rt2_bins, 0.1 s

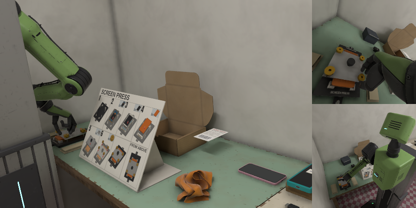R 190 -390 63, 0 2 -100, -49 -87 -2, 29, tips 14 25 124, 24 68 125, 6 69 126, -10 40 63. Base. Camera -1096 344 528, 66 -70 -26, -74 -66 -10

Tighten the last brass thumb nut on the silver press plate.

0 127 121 134 125 128 145 175 128 128 128 128 129 128 128 128 128 128 128 128 128 128 128
